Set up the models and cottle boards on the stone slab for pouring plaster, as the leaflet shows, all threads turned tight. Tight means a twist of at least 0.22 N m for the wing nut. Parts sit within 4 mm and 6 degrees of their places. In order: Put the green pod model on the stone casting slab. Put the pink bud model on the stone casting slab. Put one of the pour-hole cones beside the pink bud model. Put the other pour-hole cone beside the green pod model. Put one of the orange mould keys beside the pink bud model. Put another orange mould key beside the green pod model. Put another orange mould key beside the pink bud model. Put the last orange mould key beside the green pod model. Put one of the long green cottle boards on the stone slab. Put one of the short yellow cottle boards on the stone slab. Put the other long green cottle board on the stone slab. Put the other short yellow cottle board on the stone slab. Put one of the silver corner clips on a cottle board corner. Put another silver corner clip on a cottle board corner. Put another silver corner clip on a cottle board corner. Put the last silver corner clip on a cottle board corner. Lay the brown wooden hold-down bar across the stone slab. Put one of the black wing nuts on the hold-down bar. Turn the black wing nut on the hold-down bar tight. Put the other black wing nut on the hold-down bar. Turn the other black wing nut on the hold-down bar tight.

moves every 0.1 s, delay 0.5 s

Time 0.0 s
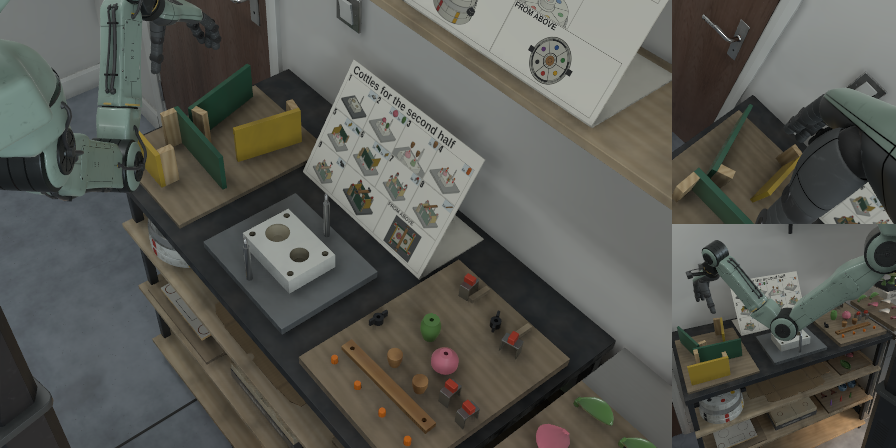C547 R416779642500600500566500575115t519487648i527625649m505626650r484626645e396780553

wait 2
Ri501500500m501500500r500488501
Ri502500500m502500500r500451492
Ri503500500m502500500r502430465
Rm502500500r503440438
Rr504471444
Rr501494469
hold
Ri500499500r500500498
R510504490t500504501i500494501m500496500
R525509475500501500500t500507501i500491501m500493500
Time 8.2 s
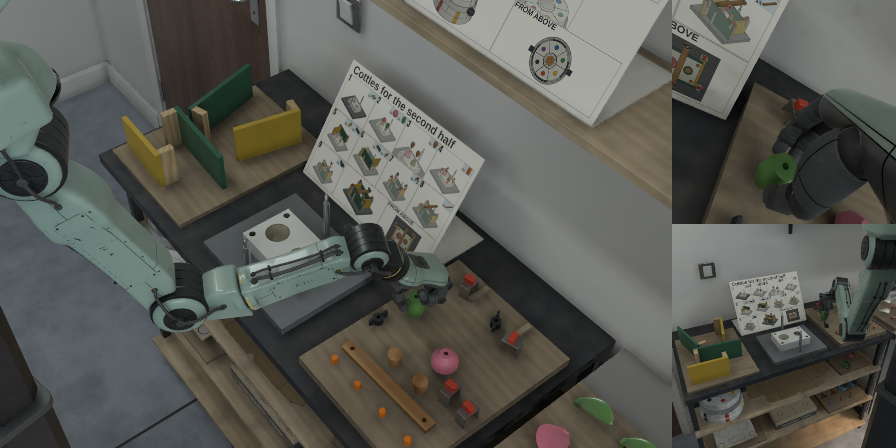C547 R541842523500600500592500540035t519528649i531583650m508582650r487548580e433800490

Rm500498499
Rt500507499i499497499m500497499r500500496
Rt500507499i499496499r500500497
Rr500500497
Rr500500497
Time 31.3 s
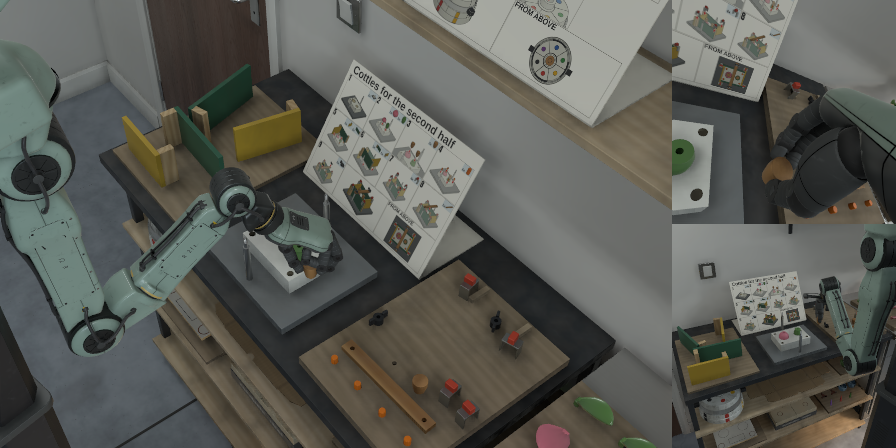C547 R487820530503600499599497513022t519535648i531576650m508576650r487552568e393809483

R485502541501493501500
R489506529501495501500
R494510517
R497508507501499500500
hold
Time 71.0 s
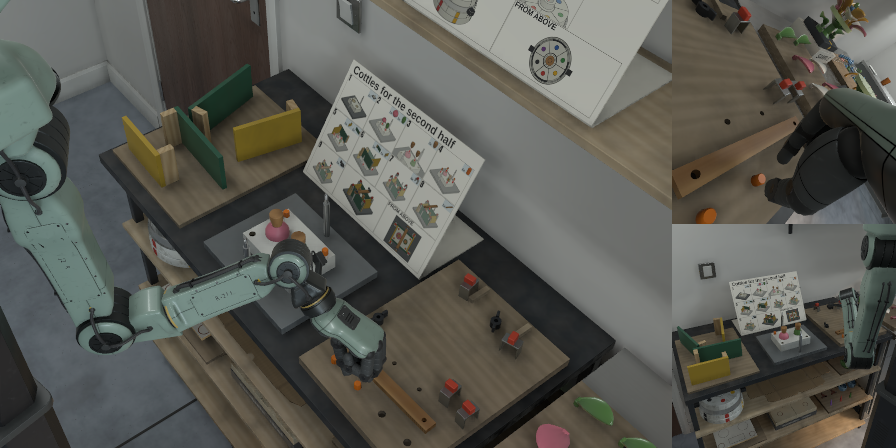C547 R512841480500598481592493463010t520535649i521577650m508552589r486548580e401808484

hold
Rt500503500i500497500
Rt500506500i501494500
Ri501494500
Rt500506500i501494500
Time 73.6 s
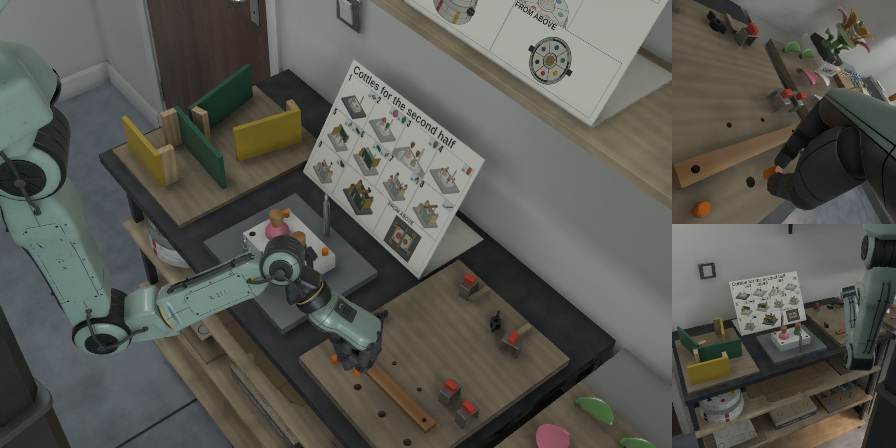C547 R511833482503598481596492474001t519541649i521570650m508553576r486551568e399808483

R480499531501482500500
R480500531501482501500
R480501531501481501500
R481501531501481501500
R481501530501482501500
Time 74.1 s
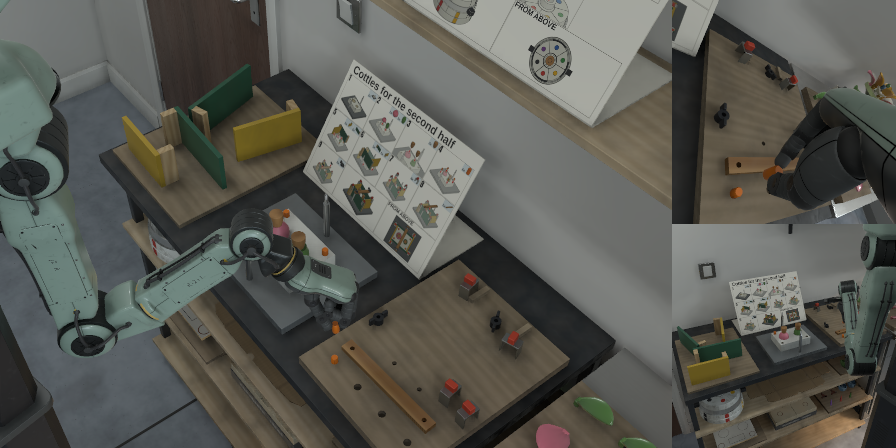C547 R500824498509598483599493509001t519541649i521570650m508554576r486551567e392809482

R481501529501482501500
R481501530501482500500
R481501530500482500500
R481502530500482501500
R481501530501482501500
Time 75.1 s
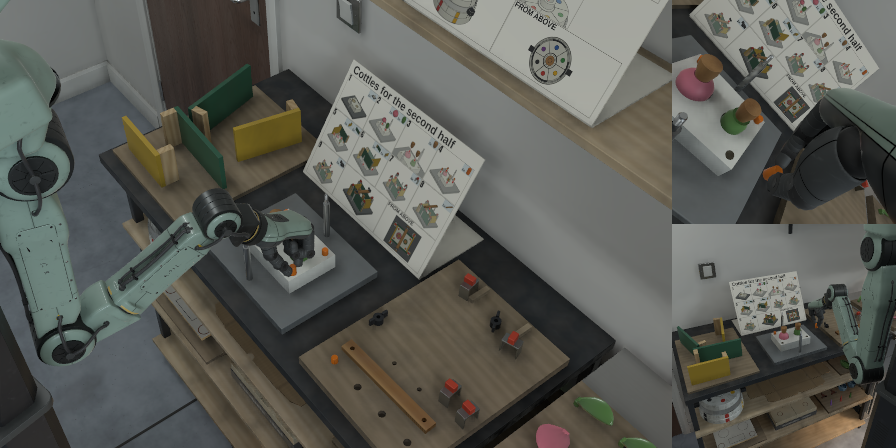C547 R478823533518598492567493574001t519541649i521570650m508554576r486551567e383808478

R479502534501482501500
R479504535500482501500
R480512533500483501500
R483519528501484501500
R490523517501489501500
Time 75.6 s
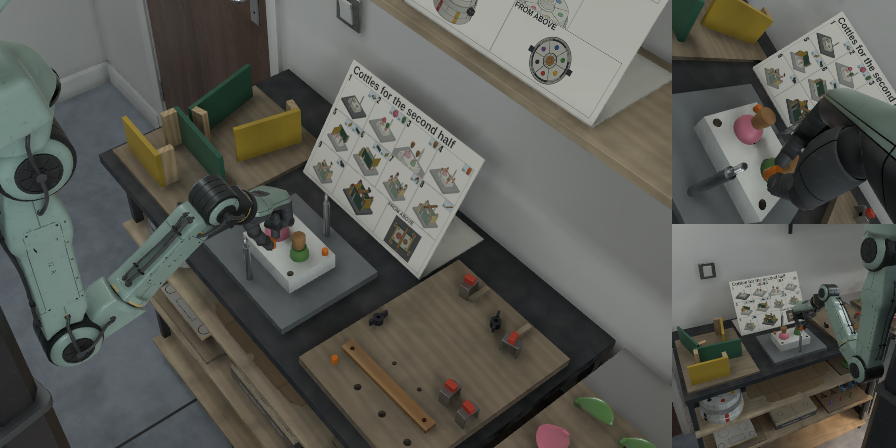C547 R468823549520598499541493591001t519541649i521570650m508554576r486551567e386808478

R496522506501494501500
R499514500
hold
hold
hold
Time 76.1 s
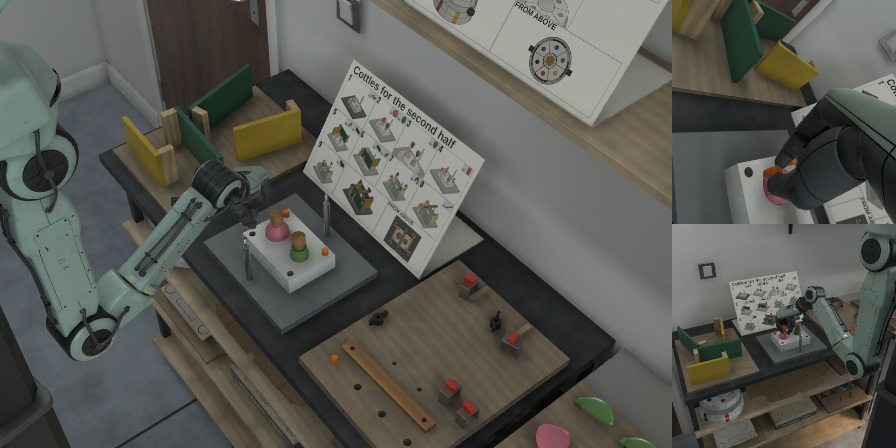C547 R457828567519598504509494599001t519541649i521570650m508554576r486551567e391809481

R501504500
R501506500
R501507500
R500507500
R500506500
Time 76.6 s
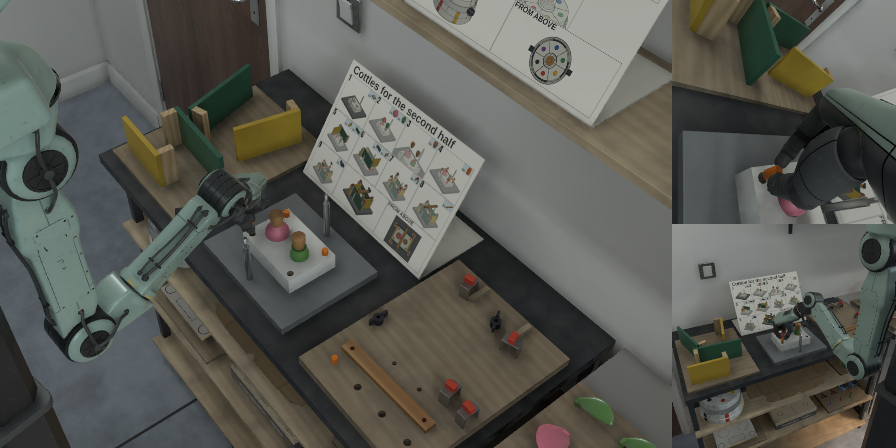C547 R456834569518598506504493600001t519541649i521570650m508554576r486551567e390809481

R500505500
R500503500
hold
R500500500
hold
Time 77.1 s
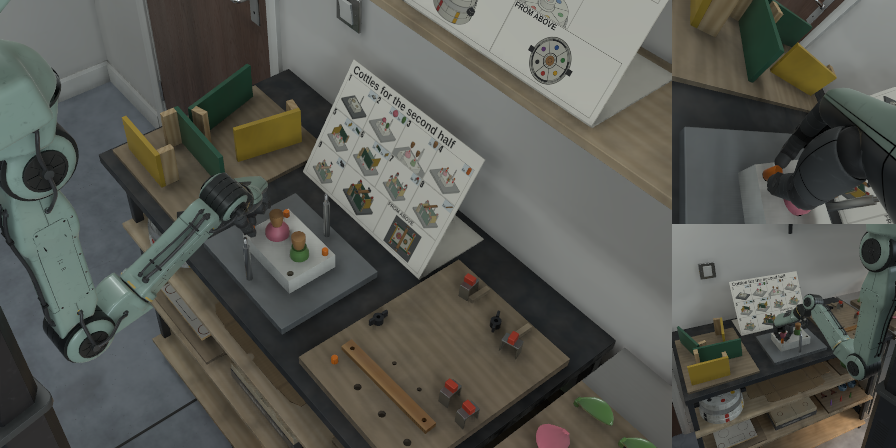C547 R456837569517598506504493600001t519541649i521570650m508554576r486551567e389809480

Rt501507498i501495499
Rt500502500i500498500
Rt500499500i500500499
Ri500500499
Rt500499500i500501500
Rt500499500
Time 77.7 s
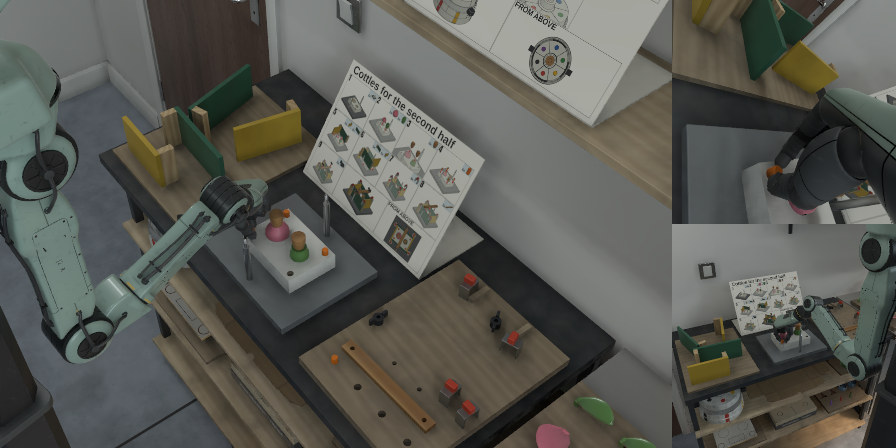C547 R456838569518598506504493600001t519541649i521570650m508554576r486551567e389809480

Rt500497500i499503500
Rt500495500i499505500m500499503r500499504
Rm500500505r500497507
Rt501498500m500499509r500498509
Rr500499507
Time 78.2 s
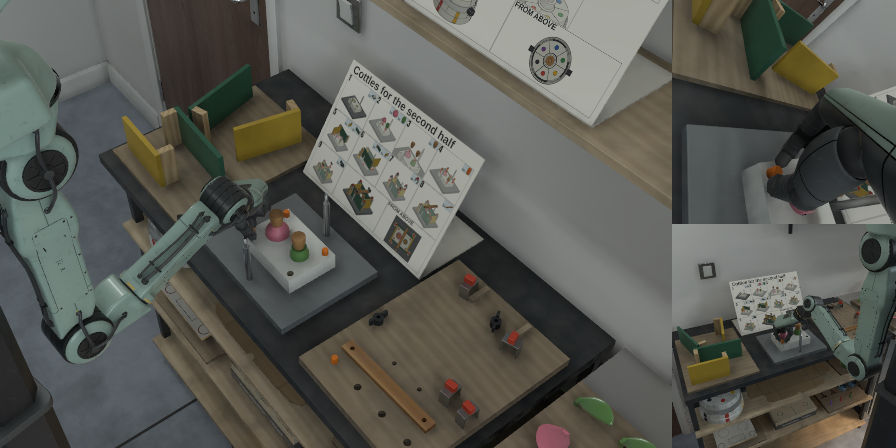C547 R456838569518598506504493600004t519540649i521572650m508554576r486551567e389809480

Rm500501505r500500505
R500498500m500500503r500500503
R500488500500502500500m500500503
R500477499500505500500r500500501
R503471494500511501500m500500502
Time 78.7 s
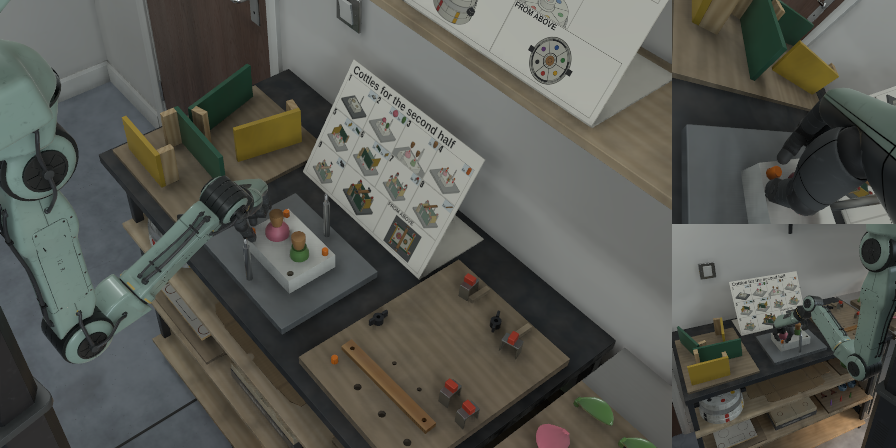C547 R456838569518598506504493600011t519535649i521577650m508553583r486549575e389809480

R507469489500516502500m500500502
R511474482500517502500
R514482477500518501500
R516489474500518501500
R516493474500518501500
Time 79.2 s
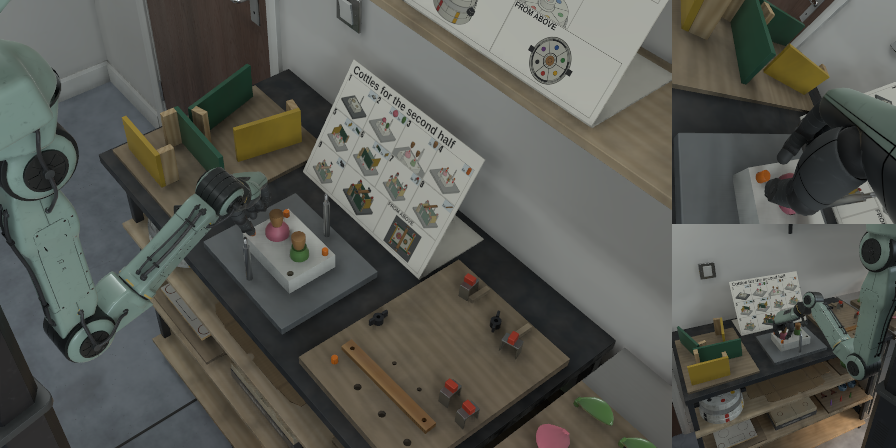C547 R456831568518598505510493599011t520535649i521577650m508553588r486549579e390809480

R516496474500518501500
R516497474500518501500
R516499474500518501500
R515500475500518501500
R515500475500518501500
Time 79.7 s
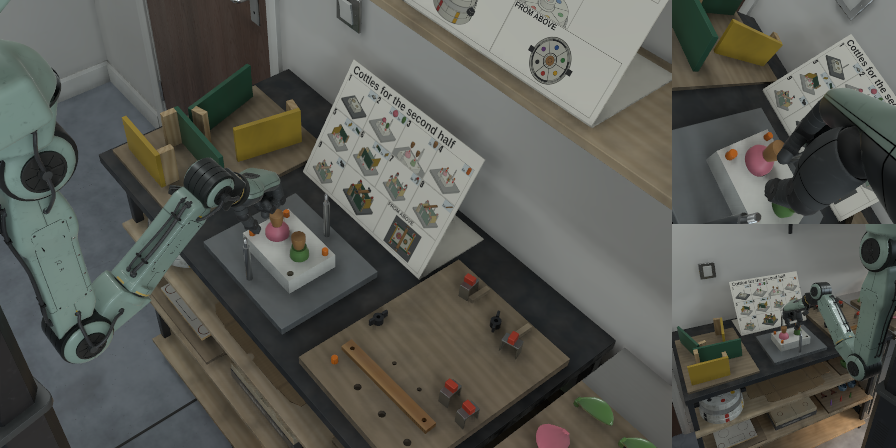C547 R463820556516599501543492590010t520535649i521577650m508553589r486549579e389809480

R515500475500518501500
R515501476501518500500
R515501476501518500500
R515500476500518500500
R515500476500518500500
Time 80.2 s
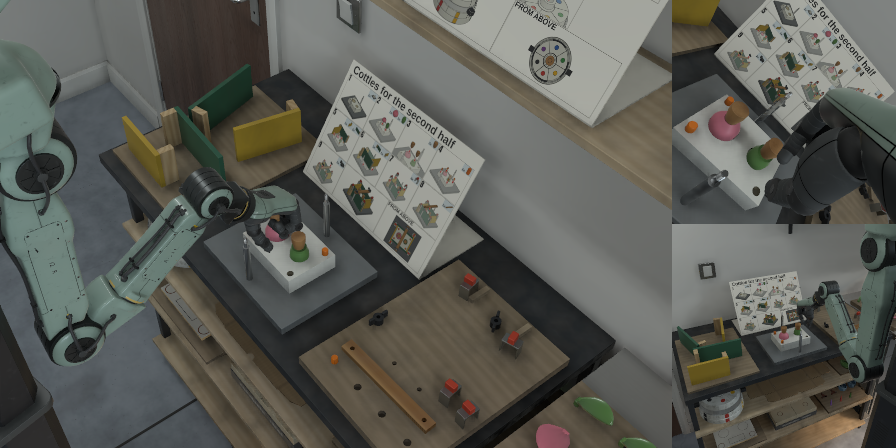C547 R472819542512599498571493570010t520535649i521577650m508553589r486549579e386808478

R515500476501518501500
R515500476501518500500
R515501475500518500500
R514501475500518500500
R515501475501518500500
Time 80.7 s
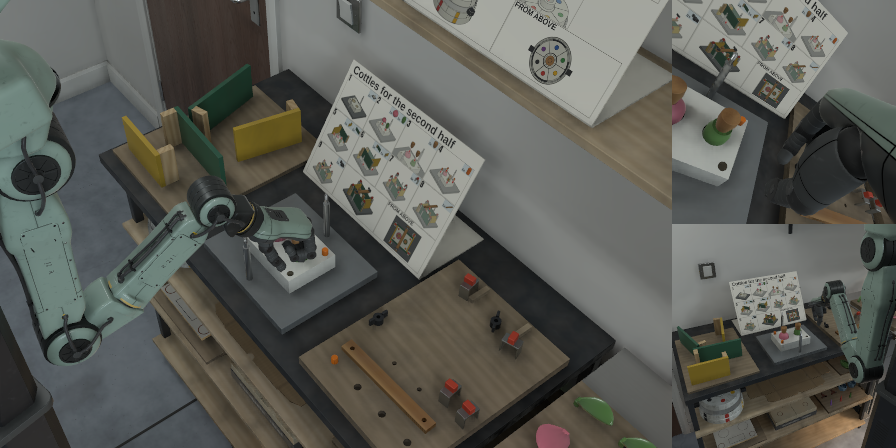C547 R480819528510599496591493541010t520535649i521577650m508553589r486549579e385808478

R516502474501518500500
R516504474501518500500
R515506474501518499500
R515510474500518499500
R515514475500518499500
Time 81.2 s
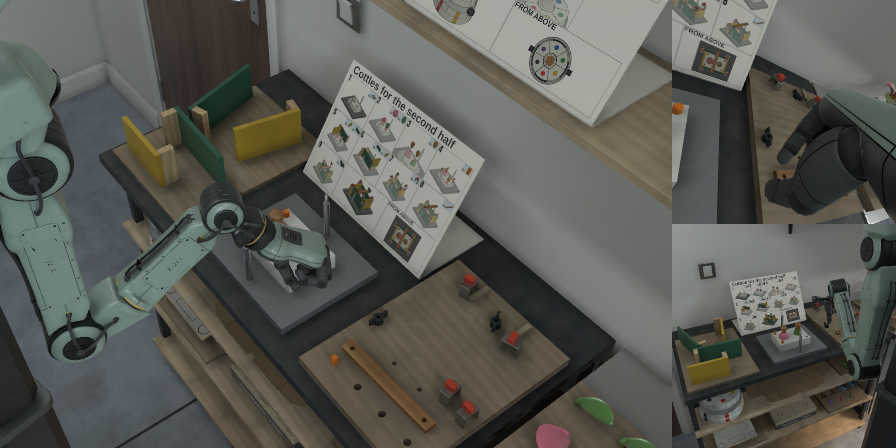C547 R488819514507600496600493507010t520535649i521577650m508553589r486549579e387808480

R513521479501518499500
R510527484501517499500
R505531491500514499500
R501531497500511500500
R500519500500506500500
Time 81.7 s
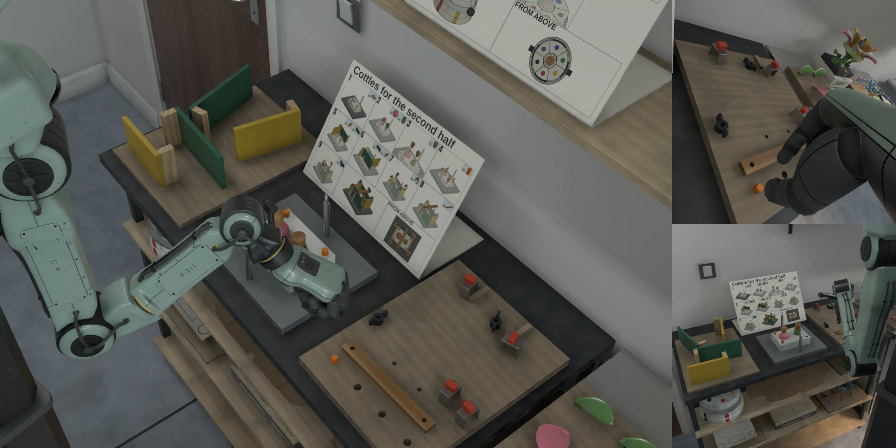C547 R497823500506600496596493472010t520535649i521577650m508553589r486549579e391809482

R500506501
hold
hold
R499509500
R499517500
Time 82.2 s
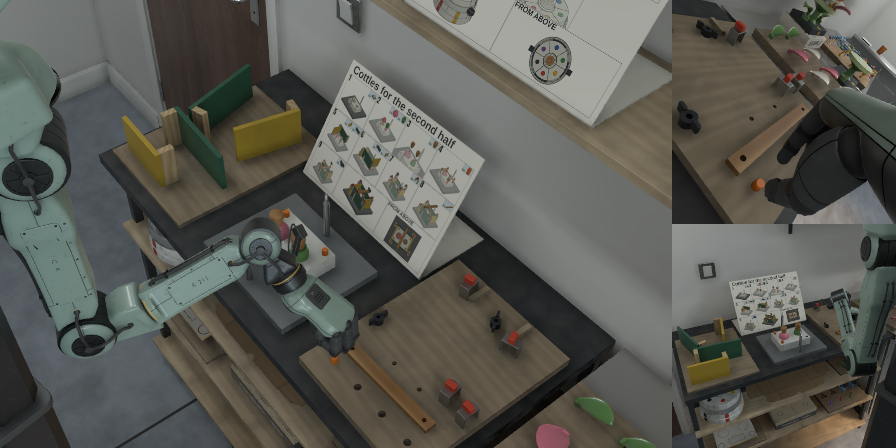C547 R501838494505600497585494448010t520535649i521577650m508553589r486549579e392809482

R500518500
R500515500
R500512500
R500509500
R499506500
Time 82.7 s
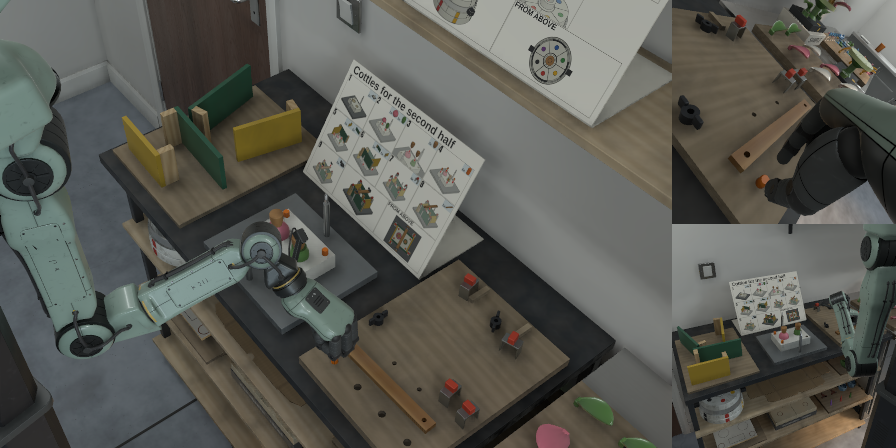C547 R501841494506600497585493447010t520535649i521577650m508553589r486549579e391809482

hold
R500501500
Rt500502500i501497500
Rt500506500i501494500
hold
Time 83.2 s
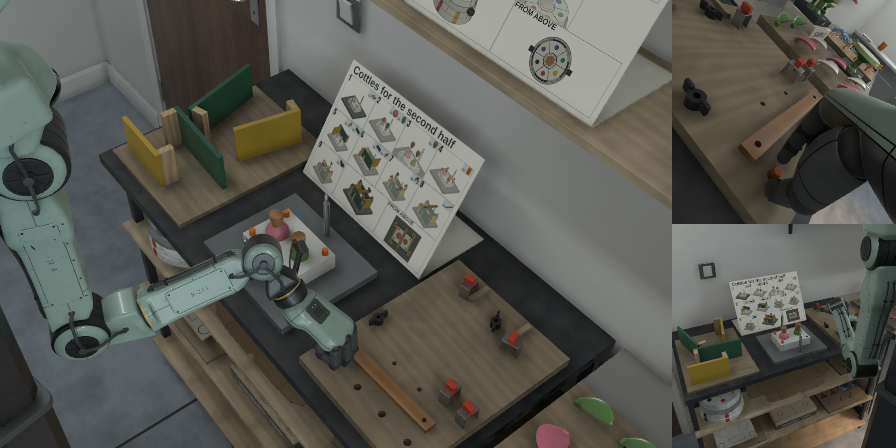C547 R501848494506600497585493447010t520535649i521577650m508553589r486549579e389809481

Rt500506500i500494500
Rt500506500i501494500
Rt500504500i500499500
Rt500505498i501496498m500500499
Rt500508497i501492497m500499496r500500497
Ri501491497
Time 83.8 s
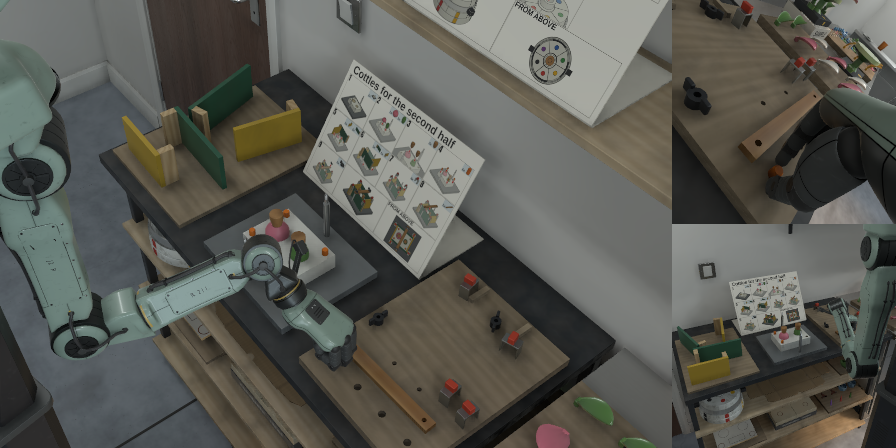C547 R501848494506600497585493447004t520539649i521572650m508553589r486549579e389809481

Rt501509497m500500496r500500496
Rm500500496r500500497
Rm500500496r500500497
Rt501508498m500500496r500501497
R500499500
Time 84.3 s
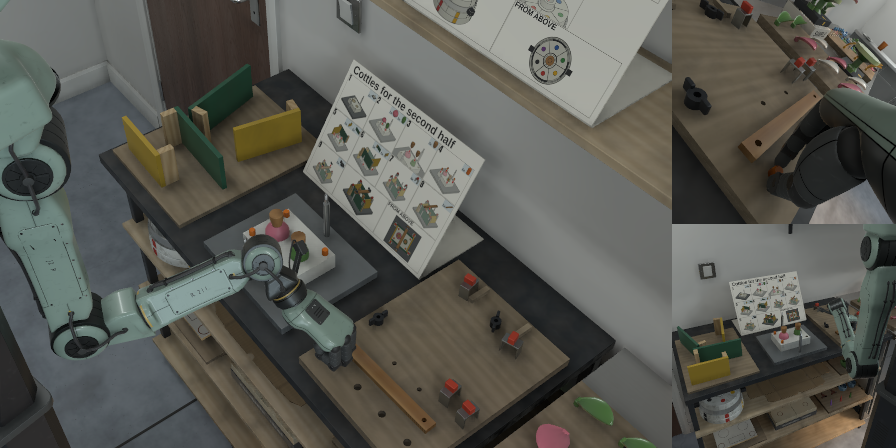C547 R501848494506600497585493447001t520541649i522570650m508553588r486549579e389809481

R500494500m500500496r500501497
R499488502
R495483511499498500500m500500497r500501497
R490482522499494500500m500501498r500501497
R484485533500490500500
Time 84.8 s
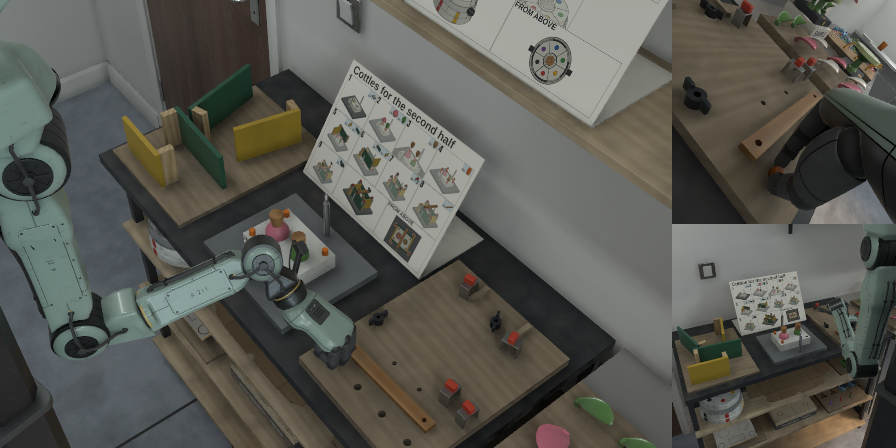C547 R501848494506600497585493447000t520542649i521570650m508552581r486549573e389809481

R479488542501486500500
R477489546501484501500
R478489546500484501500
R478490546501484501500
R478491545501484501500
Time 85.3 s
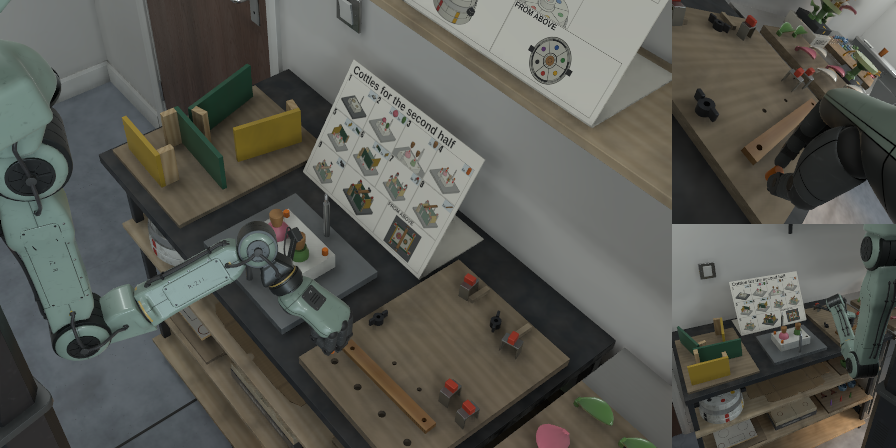C547 R498842499506600496587493451001t520542649i521570650m508553577r486551569e389809481

R479491542501485501500
R482493537501488501500
R488500527501492501500
R493506517501496501500
R497506508501498501500
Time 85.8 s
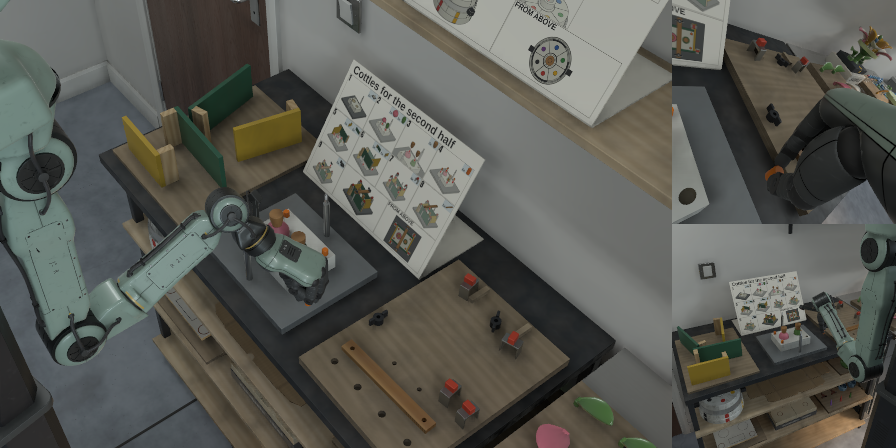C547 R486835523507600498597492477001t520542649i521570650m508554577r486551568e386808478

R499502502
hold
hold
R500503499
R500506498501500500500
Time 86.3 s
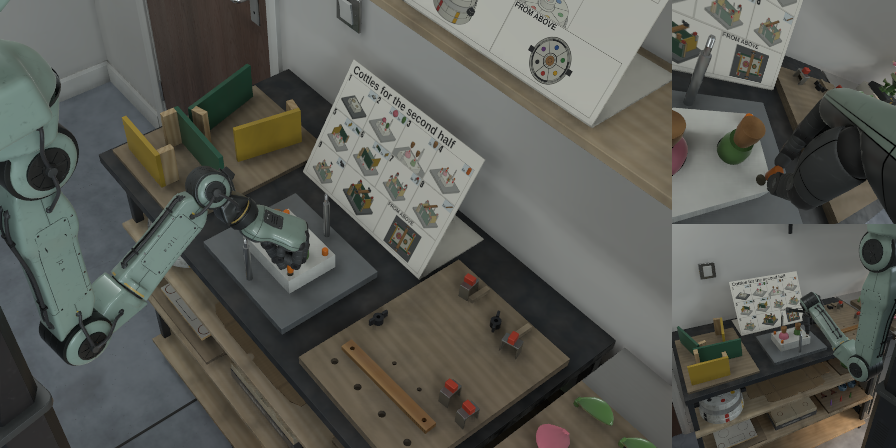C547 R478834541507600499600493496001t520542649i521570650m508554577r486551568e388808479

R500507499
R500506500
R500506500
R500506500
hold
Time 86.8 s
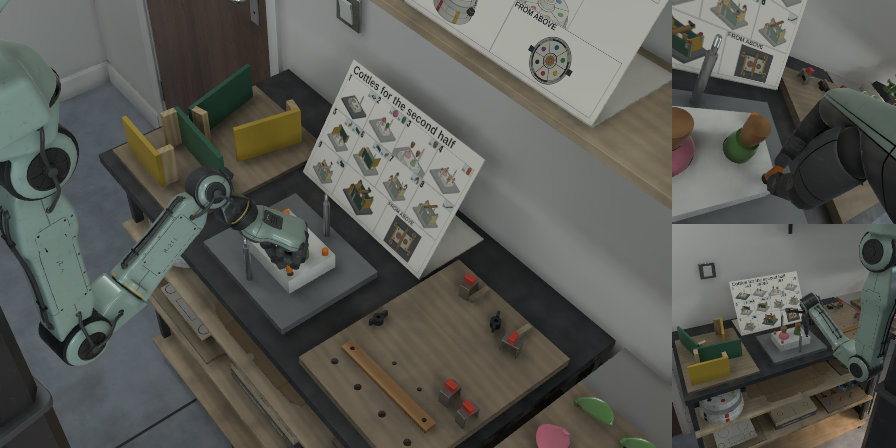C547 R477835541506600500600494497001t520542649i521570650m508554577r486551568e388808478

hold
hold
Rt501504499i501496499
Rt499500500i500499500
Rt500499500i500501500
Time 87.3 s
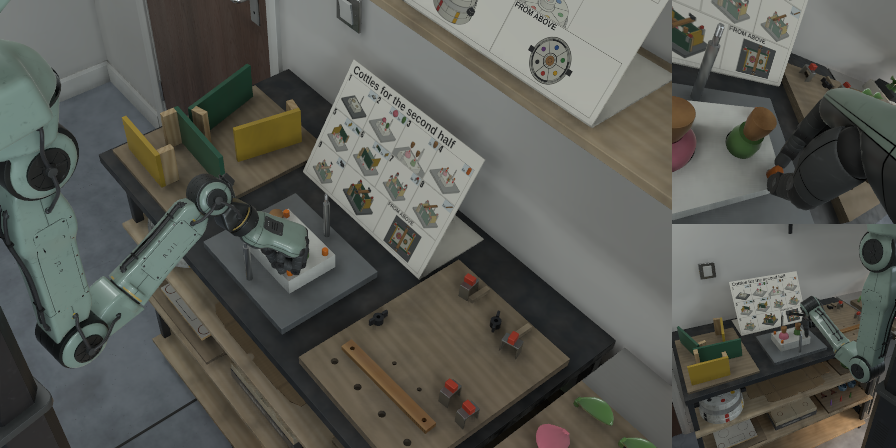C547 R477838541506600501600494497001t520542649i521570650m508554577r486551568e387808477

hold
Rt500499500i500501500
Rt500499500i500501500
Rt500495500i499505500m500500501r500500501
Ri499505500m500499506r500498506
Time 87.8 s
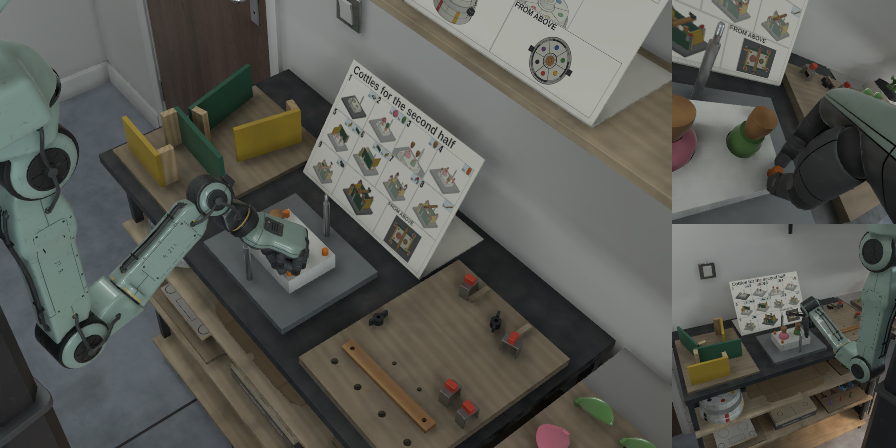C547 R477838541506600501600494497002t520541649i522570650m508554577r486551568e387808477

Rt500497500m500499505r500499506
Rm500497506r500499507
Rm500498505r500499506
Rr500499505
R500496500m500500503
